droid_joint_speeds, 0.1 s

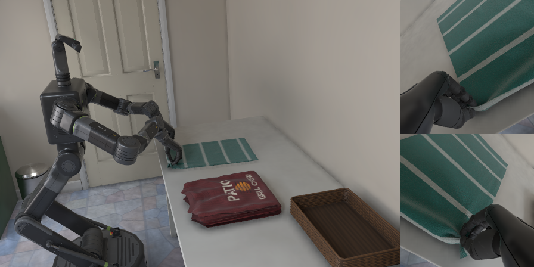R joints 65 36 -79 106 43 -80 69, 467 -113 834, -19 0 -98, 98 1 -19, 0, tips 17 47 122, 23 60 126, 4 55 125, -12 51 122, -28 53 109. L joints 50 34 -61 107 35 -88 60, 464 123 834, -18 -1 -98, -98 -1 18, 0, tips 14 -38 125, 23 -50 126, 3 -51 125, -13 -47 122, -28 -49 110. Torso joints 296. Base. Camera 348 -1819 1667, 15 91 -38, 98 -18 -7

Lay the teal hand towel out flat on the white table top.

[0.24, -0.13, -0.13, -0.27, 0.44, -0.09, -0.12, 1.00, 0.000, 0.000, 0.000, 0.000, 0.000, 0.000, 0.000, 0.000, 0.000, 0.000, 0.000, 0.000, 0.000, 0.000, 0.000, 0.09, -0.07, 0.09, -0.24, 0.40, -0.16, -0.17, 1.00, 0.000, 0.000, 0.000, 0.000, 0.000, 0.000, 0.000, 0.000, 0.000, 0.000, 0.000, 0.000, 0.000, 0.000, 0.000, -0.007, 0.000, 0.000, 0.00]
